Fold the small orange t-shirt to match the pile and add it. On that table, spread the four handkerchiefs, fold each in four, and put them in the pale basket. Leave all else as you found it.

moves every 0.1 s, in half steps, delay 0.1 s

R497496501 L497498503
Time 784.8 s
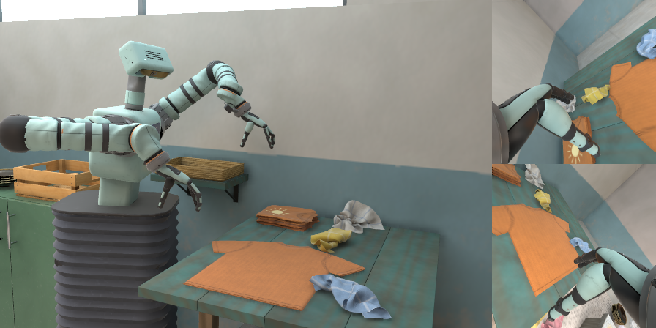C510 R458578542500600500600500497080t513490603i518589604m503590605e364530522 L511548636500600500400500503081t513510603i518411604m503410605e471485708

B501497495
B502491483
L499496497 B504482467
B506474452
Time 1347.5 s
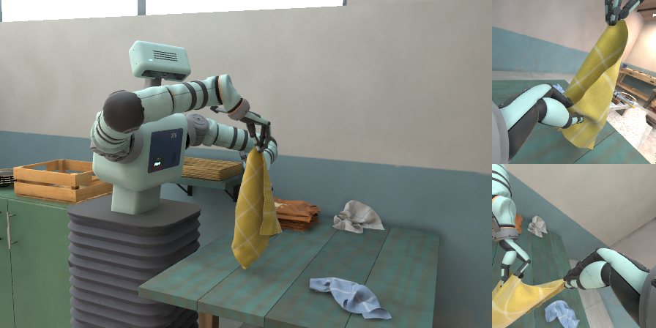C510 R512541566516598507592482536000t512535605i518539604m503538605e433514501 L507581585448549430420501560000t512463604i518459605m503462604e520554703

L503492508
hold
hold
hold
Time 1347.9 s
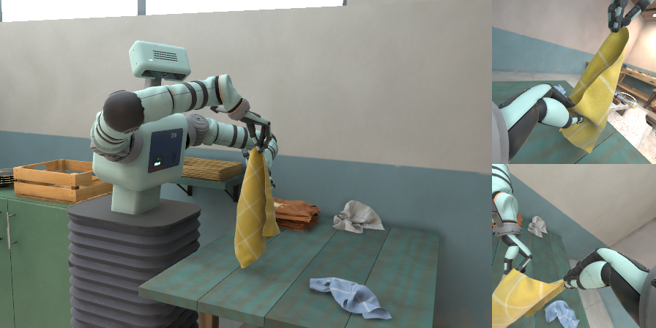C510 R512541566516598507592482536000t512535605i518539604m503538605e433514501 L508580587448549430420501560000t512463604i518459605m503462604e520553704

hold
hold
hold
hold
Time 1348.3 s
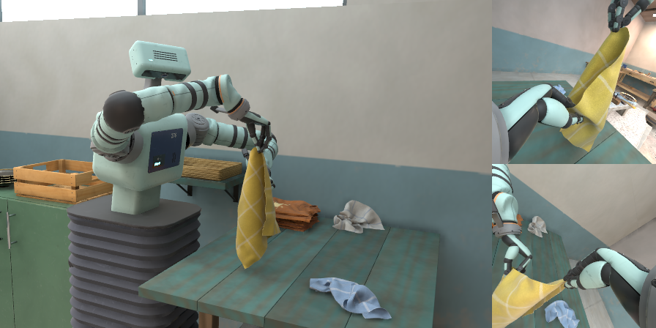C510 R512541566516598507592482536000t512535605i518539604m503538605e433514501 L508581587448549430420501560000t512463604i518459605m503462604e520553704

hold
hold
hold
hold
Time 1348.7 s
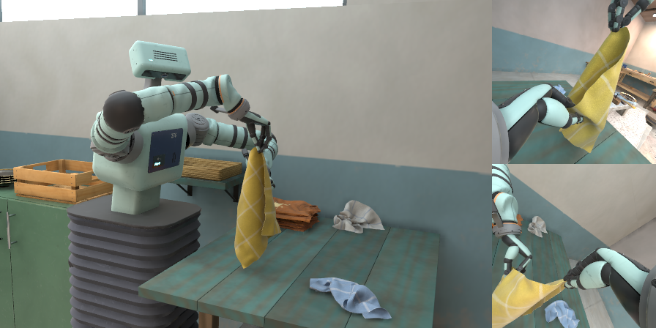C510 R512541566516598507592482536000t512535605i518539604m503538605e433514501 L508581587448549430420501560000t512463604i518459605m503462604e520553704

hold
hold
R497498501498502499500 L499496504
R493502502499504502500 L501490509503498497500
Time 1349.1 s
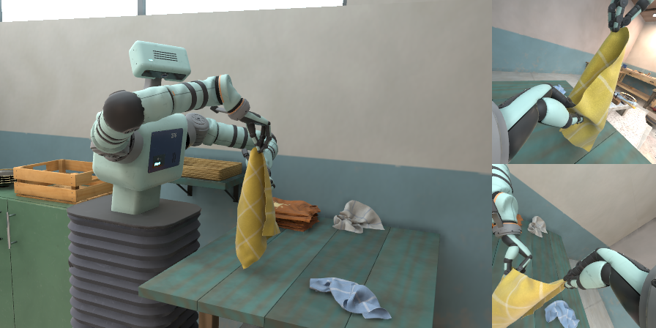C510 R512541566516598506592482535000t512535605i518539604m503538605e433514501 L508581587448549430420500560000t512463604i518459605m503462604e520553705

R489506502499504504500 L502484516507498492500
R482512502497506507500 L504476523511498489500
R478516502496510509500i495475484 L504468529514496486500
R476518501496510509500 L503468531517496485500
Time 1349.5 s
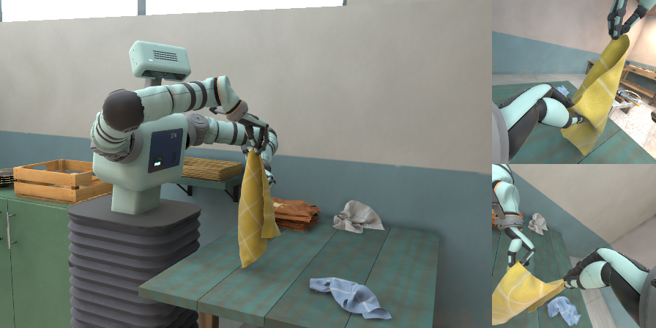C510 R509544566513599504594487531000t510537605i518539604m504536604e432513502 L510577591453556432419502558000t512463604i518459605m503462604e520544708

R475518503498510510500t508539475 L501470530515498484500e495436513
R475518503498510510500 L500470528515498484500
R473520502496510509500 L500472528517496485500
R473522502496510509500 L498474527517496485500
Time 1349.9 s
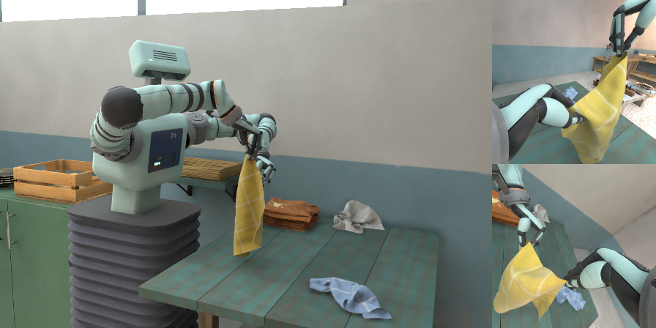C510 R503548566506600502597494524000t510537605i518539605m504536604e432512502 L511571598462569438418505556000t512463604i518459605m503462604e518531711

R475520503498510510500 L496474526517498485500
R473520504498512512500 L495476524521500489500
R473520504498512512500 L493478523526502495500
R473522504499512513500 L491478522529502498500
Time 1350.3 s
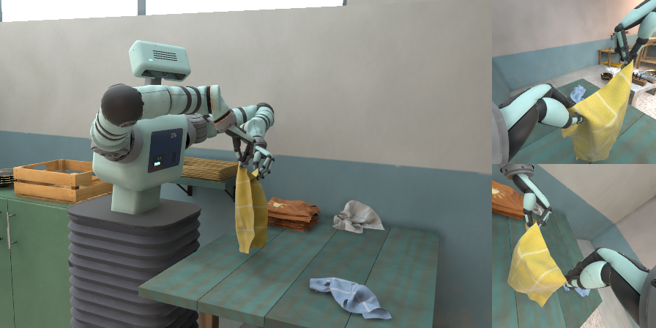C510 R498554567497600499599503516000t510537605i518539605m504536604e432510502 L511567604470581449417504556000t512463604i518459605m503462604e516521712

R470522505499512514500 L489478522529502496500
R470522505499512514500 L488480521529502496500
R472522506498514512500 L486482520529502498500
R474518505498510510500 L485484516522502498500
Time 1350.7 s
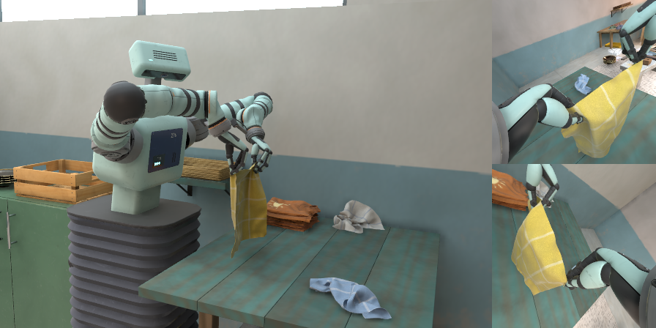C510 R491560568487599499599513506000t510537605i518539605m504536604e433509504 L509563609471590468418494557000t512463604i518459605m503462604e514511709

R481510504500506506500 L489488513516502498500
R490504503499504504500 L493494506509502499500
R496500500499502502500
L497498501
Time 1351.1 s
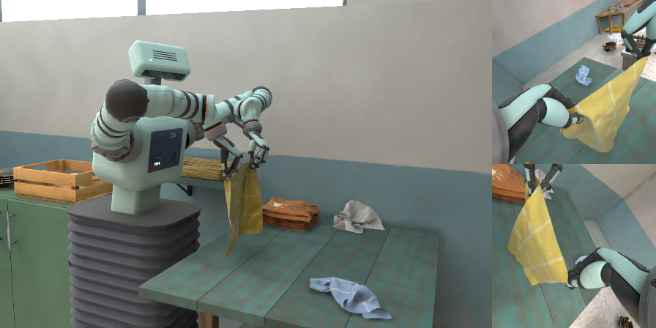C510 R488562568483599499599517502000t510537605i518539605m504536604e434508504 L507562612472593478418489557000t512463604i518459605m503463604e514509708

hold
hold
hold
hold
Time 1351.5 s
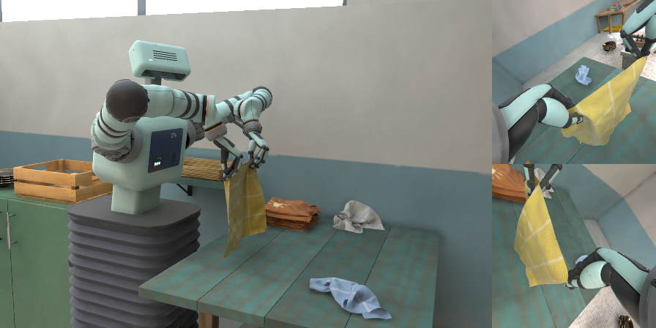C510 R488562568483598499598517501000t510537605i518539604m504536604e434508504 L507562612472593478419489557000t512463604i518459605m503463604e514509708

hold
hold
hold
hold
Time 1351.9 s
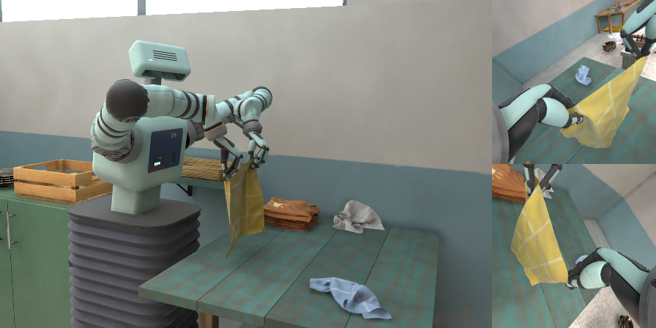C510 R488562568483598499598517501000t510537605i518539604m504536604e434508504 L507562612472593478419489557000t512463604i518459605m503463604e514509708

hold
hold
R499496502
hold
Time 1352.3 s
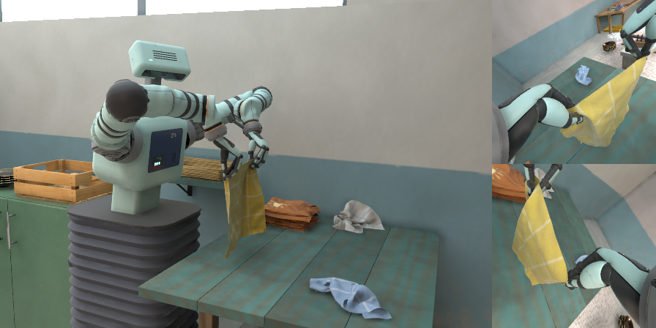C510 R488562568483598499598517502000t510537605i518539604m504536604e434508504 L507562612472593478419489557000t512463604i518459605m503463604e514509708

hold
hold
hold
hold
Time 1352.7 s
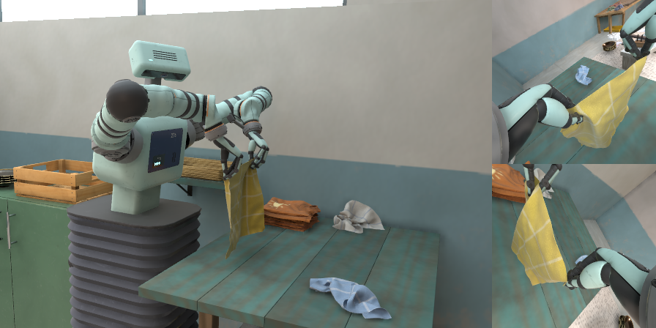C510 R488562568483598499598517501000t510538605i518539605m504536604e434508504 L507562612472593478419489557000t512463604i518459605m503463604e514509708

hold
hold
hold
hold
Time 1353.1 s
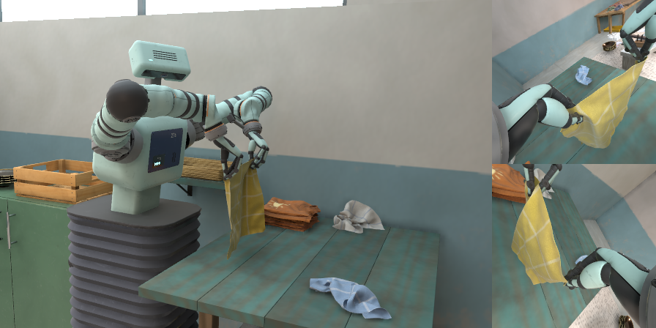C510 R488562568483598499598517501000t510538605i519539605m503536604e434508504 L507562612472593478419489557000t512463604i518459605m503463604e514509708

hold
hold
hold
hold
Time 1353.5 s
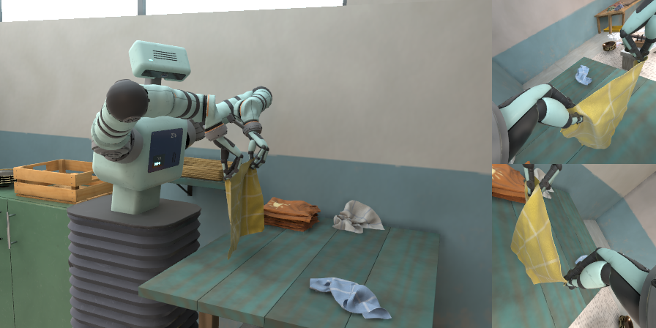C510 R488562568483598499598517501000t510539604i519539605m503536604e434508504 L507562612472593478419489557000t512463604i518459605m503463604e514509708

hold
hold
hold
hold
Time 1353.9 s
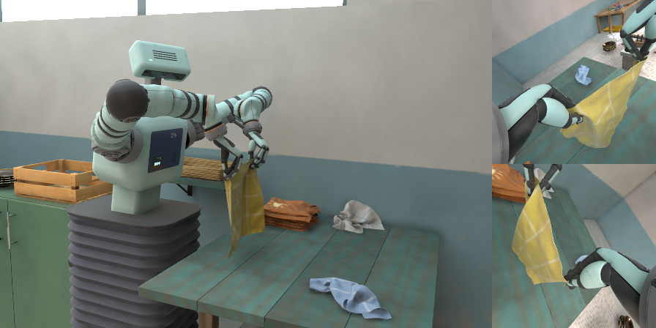C510 R488562568483598499598517501000t510539604i519539605m503537605e434508504 L507562612472593478419489557000t512463604i518459605m503462604e514509708

hold
hold
hold
R497498501
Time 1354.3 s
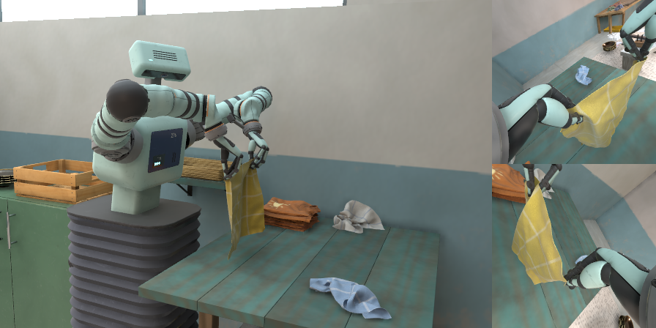C510 R488562568483598499598517501000t510539604i519540605m503537605e434508504 L507562612472593478419489557000t512463604i518459605m503462604e514509708

hold
hold
hold
hold
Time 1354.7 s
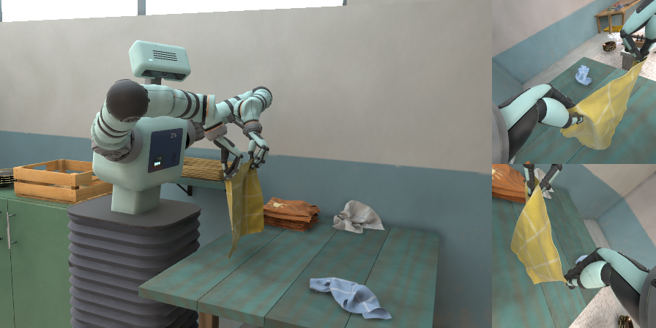C510 R488562568483598499598517501000t510539604i519540605m503537604e434508504 L507562612472593478419489557000t512463604i518459605m503462604e514509708

hold
hold
hold
hold
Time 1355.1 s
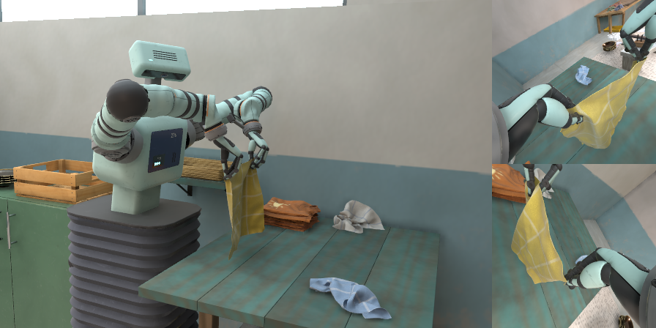C510 R488562568483598499598517501000t511539604i519540605m503537605e434508504 L507562612472593478419489557000t512463604i518459605m503462604e514509708

hold
hold
hold
hold
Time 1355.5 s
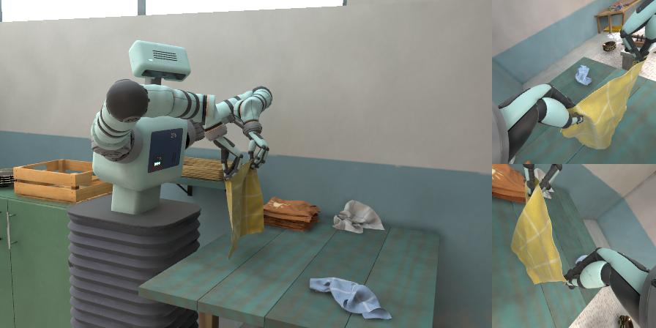C510 R488562568483598499598517501000t511539604i519540605m503537605e434508504 L507562612472593478419489557000t512463604i518459605m503462604e514509708

hold
hold
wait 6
R490502505500502500500 L490504505
R480506507500504500500 L482514508
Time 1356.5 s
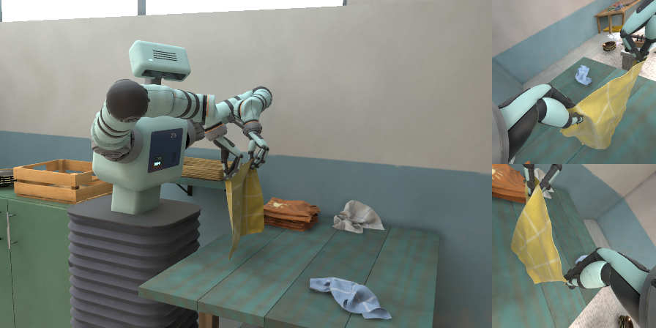C510 R488562568483598500598517501000t511539604i519540605m503537605e434508504 L507562612472593478419489557000t512463604i518459605m503462604e514509708

R480508507500504500500 L481518510
R480508507500506500500 L478522507502502501500e519550495
R483510506500506500500e502498501 L479524505e540628492
R488512504500506500500 L485522505e540700479
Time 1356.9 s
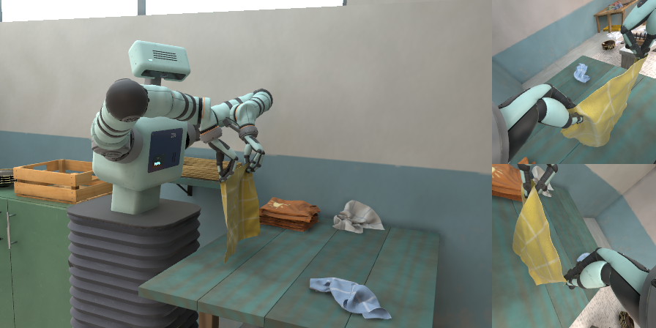C510 R484565570483599500598517497000t511539604i519540605m503537605e434508504 L502567613471593479419488558000t512463604i518459605m503462604e519523707

R492512503500506500500 L492520505500500500500e520738454
R497512503499504502500 L502520505500498500500e493708446
R503514499500502504500 L508520501502498501500e483616466
R511518494500502504500 L511520494505500504500e489548483
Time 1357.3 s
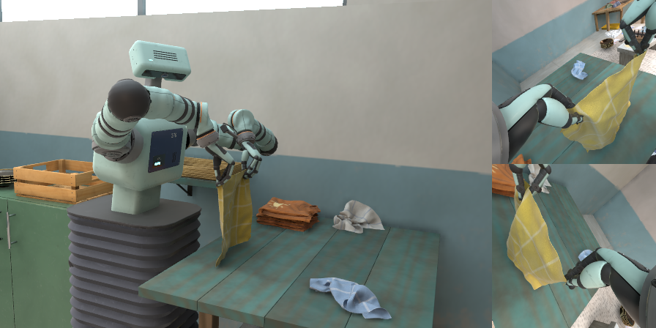C510 R483568570482598501598518494000t511539604i519540605m503537605e435509505 L502572614470593478419487557000t512463604i519458605m503462604e519562699

R522520487500502506500 L522518487507502505500
R532522484500500506500 L532520484507504503500
R534524485500500506500 L534520483506504502500
R534524485500500506500 L534522485505502504500
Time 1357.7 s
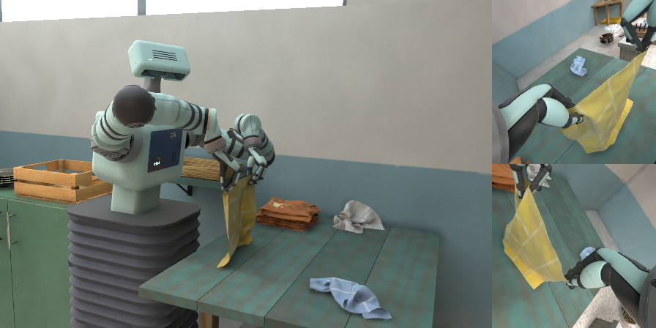C510 R489573567477597501597523493000t511539604i519540605m503537605e439513505 L508577612467593484421482558000t512463604i519458605m503462604e518567697

R533526487502500507500 L531524486505500504500
R531528486502500505500 L532526484507502503500e495522479
R532530484500500504500 L532528484507502503500e497524475
R534532483500500506500 L533528483506502502500e496522477
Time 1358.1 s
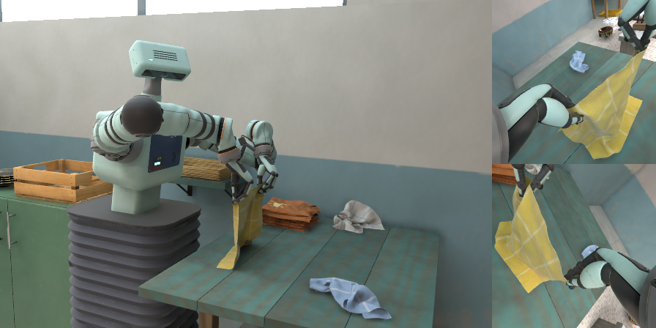C510 R496580564471596502596529494000t511539604i519541605m503537604e443519505 L516583608463592489422476558000t512463604i519458605m503462604e518571693

R536532484500500506500 L534530483506502502500e496518477
R536532486500500504500 L534530485507502503500e494516476
R534534485500500504500 L534530485507500503500
R532532484500500506500 L534530485506500502500
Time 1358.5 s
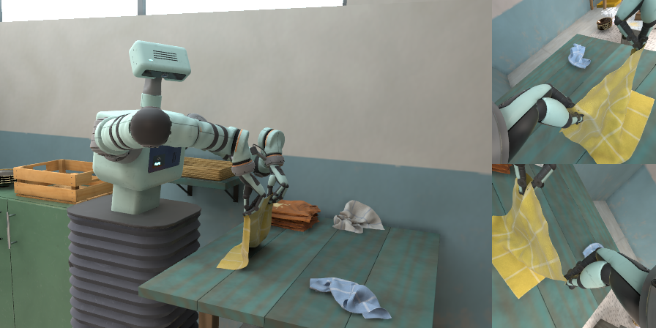C510 R505588560466594503594534494000t511539604i519541605m503537604e448525507 L524590604460592495424470558000t512463604i519458605m503462604e517574687

R532532484500502506500 L532530484506502502500
R531532486499500504500 L532530484506502502500
R530534488499500502500 L531530486506502502500
R531532486501500503500 L531528486506500502500
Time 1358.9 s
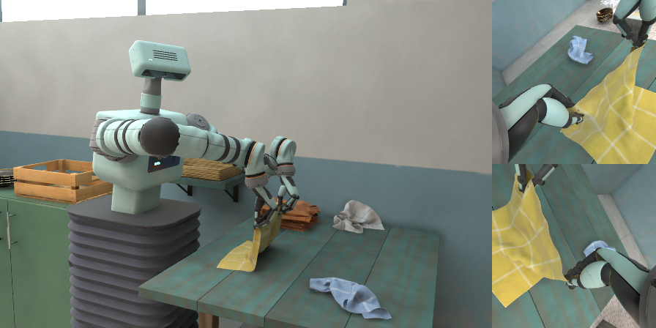C510 R512596557461592502592539494000t511540604i519541605m503537605e453531510 L532598601458591500426465557000t512463604i519458605m503462604e516576682

R531532486500500504500 L529528486504500501500
R531532486499500504500 L529530486504500500500
R528532487499500502500 L529530486504500500500
R528532487499500502500 L529528486504500500500e495508464
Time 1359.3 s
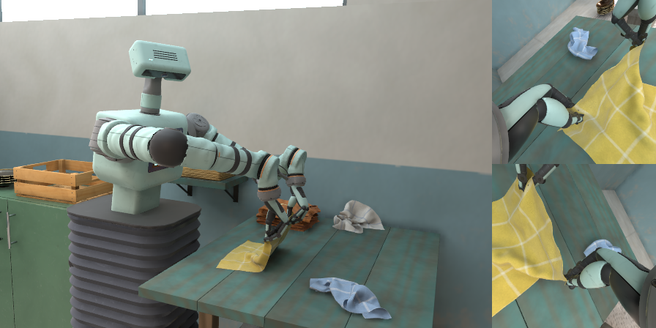C510 R520604554458591503590542494000t511540604i519541605m503537605e457537513 L539605598456590504427462556000t512463604i518458605m503462604e516577676

R528532487499500502500 L528528487506502500500
R526530489500500504500 L527528487506502502500
R526528489 L524526488504500501500
R523526490499500502500 L523524490504500500500
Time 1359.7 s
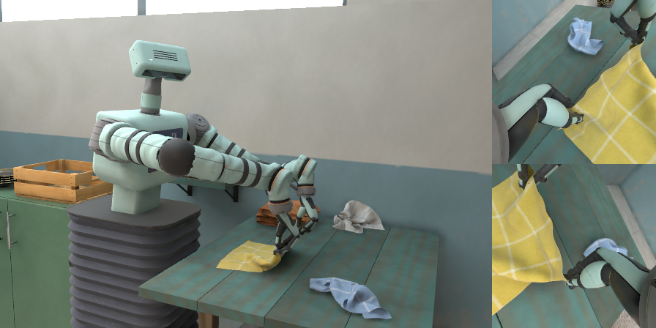C510 R526612551454589503589546494000t511540604i519541605m503537605e462543518 L545612595454588508428457555000t512463604i518458605m503462604e515577668

R523524492499500502500 L521522489504500500500
R521522491499500502500 L519520490504500500500
R519522490499500502500 L518520492504500500500
R518520492 L518518492
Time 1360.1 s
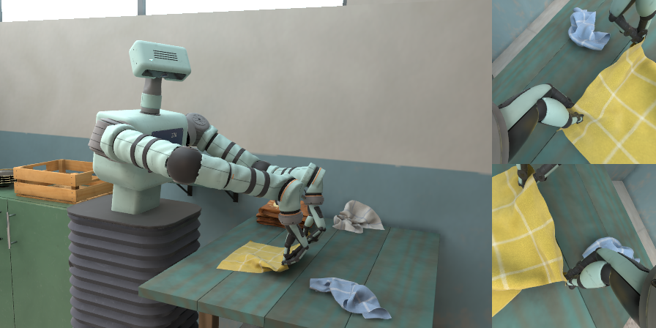C510 R532618548452588503588548494000t511540604i519541605m503537605e465548523 L551618592453588512429455554000t512463604i518458605m503462604e515576662

R517520494500500500500 L518518492503500499500
R516518493499500502500 L516516491503500499500
R516518493 L514514492503500499500
R513514494 L512512496503500499500
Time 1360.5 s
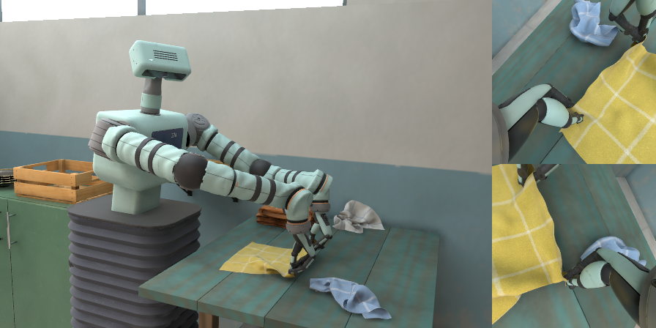C510 R536623546450587504587550494000t511540604i519541605m503537605e468553529 L555623590453587513429453553000t512463604i518458605m503462604e515573656

R508508497500500500500 L508508497
R503504499 L503502499503500499500
R500500500498500499500 L500498500
L497498501
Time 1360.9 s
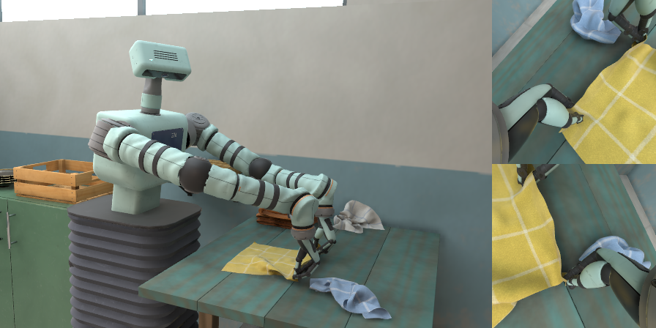C510 R538625545450587504586550494000t511540604i519541605m503537605e470554532 L557625589453587515429452552000t512463604i518458605m503462604e514572652

hold
hold
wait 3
L497494503
hold
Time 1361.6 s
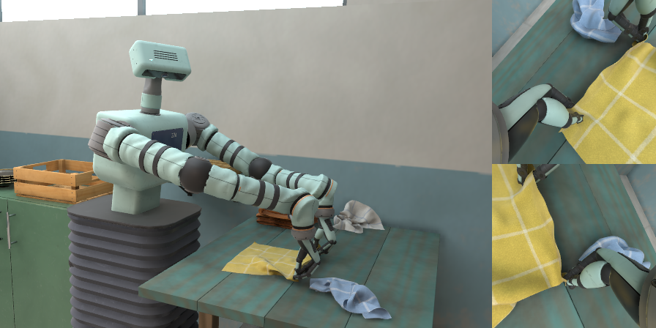C510 R538625545450587503587550494000t511540604i519541605m503537605e470554532 L557625589453587515429452552000t512463604i518458605m503462604e514572653

hold
R499496497500504500500
R500498494499508497500 L495498502498500499500
R501498492498510495500
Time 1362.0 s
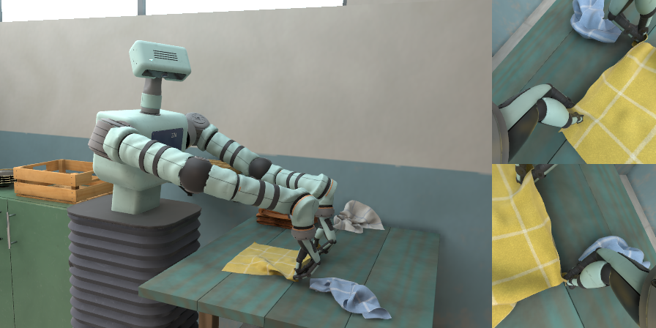C510 R539625545451587504586550492000t511540604i519541605m503537605e470554532 L557625589453587515429453552000t512463604i518458605m503462604e514572653

R502498490498512493500 L495498502499500497500
R502498488500514494500 L495498502499500497500
R502500488500516494500 L497500503499500497500
R504500491500512496500 L497500503499500497500
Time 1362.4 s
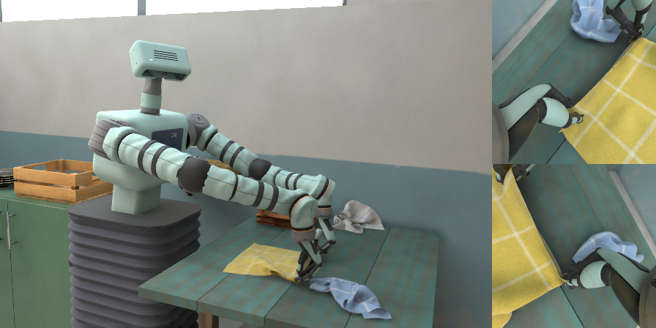C510 R540626542455589509587546483000t511540604i519541605m503537605e469554530 L557625589454588514428454553000t512463604i519458605m503462604e514573654

R500498494499508497500
hold
hold
hold
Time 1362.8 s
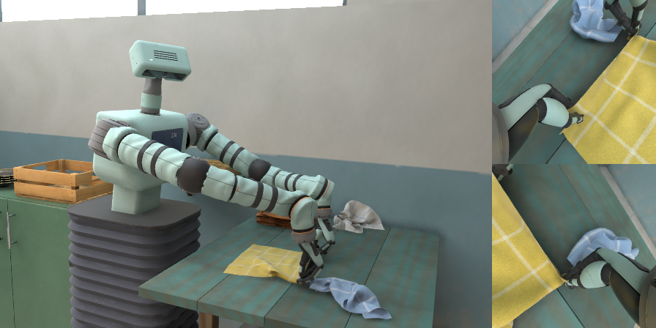C510 R541626541457590511587544478000t511540604i519541605m503537605e468554530 L557626589455588514428455553000t512463604i519458605m503462604e514574655

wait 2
Le508488501
Le518472509
Le522460509
Le521454506
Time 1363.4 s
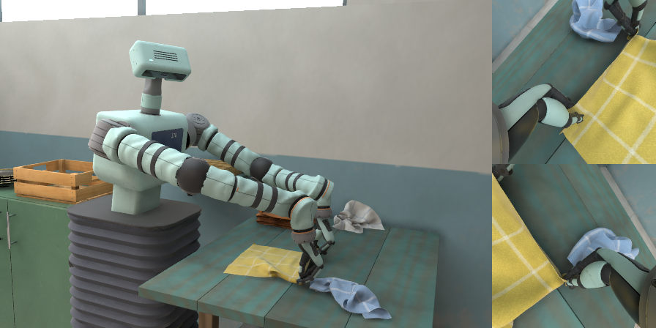C510 R541626541457590511587544479000t511540604i519541605m503537605e468554530 L556626589455588514428455553000t512463604i518458605m503462604e518569657

Le519452501
Le517452496
Le512454492
L499494502e509454488
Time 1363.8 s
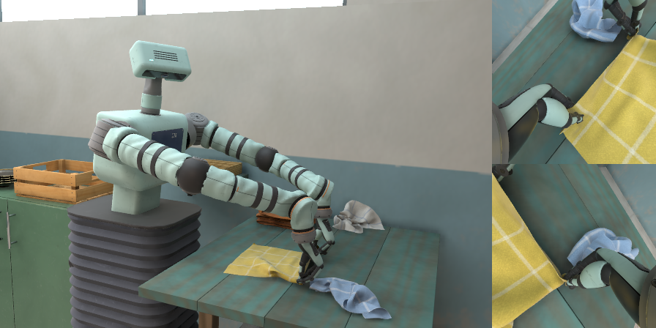C510 R541626541457590511587544479000t511540604i519541605m503537605e468554530 L556626590455588514428455553000t512462604i518458605m503462604e522558658

Le505456483
Le502458479
hold
hold
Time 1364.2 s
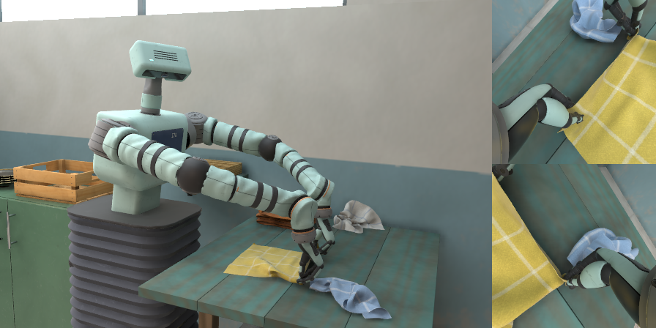C510 R541626541457590511587544479000t511540604i519541605m503537605e468554530 L557626590455588514428455553000t512462604i518458605m503462604e523550655

Le498498493
hold
hold
hold
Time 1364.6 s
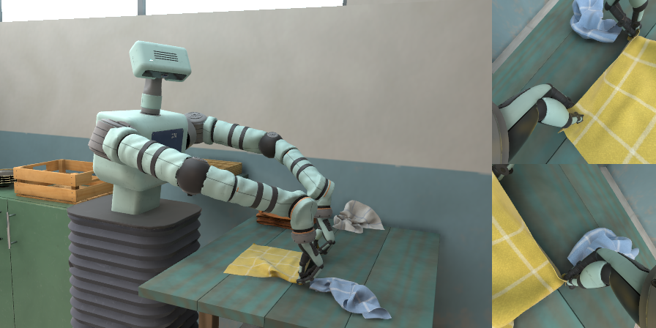C510 R541626541457590511587544479000t511540604i519541605m503536604e468554530 L557626590455588514428455553000t512462604i518458605m503462604e523549655

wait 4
Rt508535476i494475484m502489492 Lt506464477i495526484
Rt505524486i496484491m501497496 Lt504476486i497517491m501504496
Rt503497498i498502498m499512500 Lt501501498i500498498m500488500
Rt502480501i499518501m499523503 Lt501518500i500483500m500480501
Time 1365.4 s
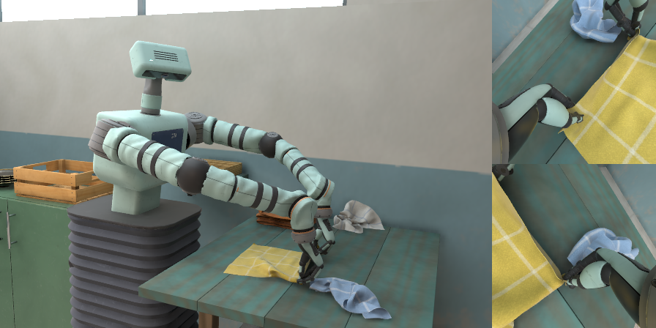C510 R541626541457590511587544479000t511541603i519542605m504540604e468554530 L557626590455588514428455553000t512462603i519457605m503459604e523549655

Rt502476501i499519500m500518501 Lt500522501i499480500m500482501
Rt502472501i498519499m500515501 Lt501521501i498482500m501484501
Rt500489500i499508499m501507499 Lt500509501i499493500m500493501
Rt500497500i499504500m500504500 Lt500502500i500499500m500497500
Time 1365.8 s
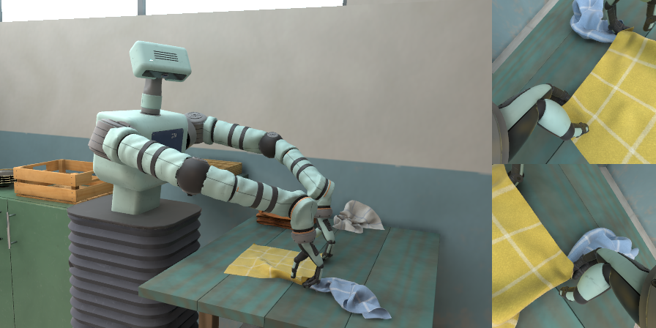C510 R541626541457590511587544478033t513515604i517561604m503560605e468554530 L557626590455588514428455553034t513484604i517437605m504438605e523549655

Rt500502500i500502501
R498498499499500497500t500502500 L497498501499500497500i500501500
Ri500502501
R498498499499502497500 L497496501500500496500
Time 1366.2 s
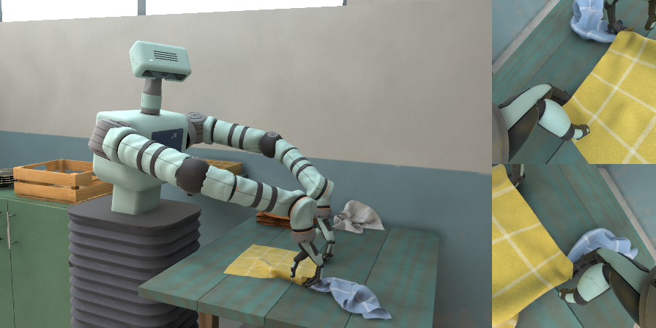C510 R541626541458590510588543478031t513517604i517561605m503561605e468554529 L557626590456589513427456553033t513483604i518438605m503438605e523549655

R498498499500502496500i500503501 L499498502498498493500
R498498499498500495500 L500498500498498493500
R498498499498500495500 L500496500498500493500
R499498497500500496500 L502496501498500493500
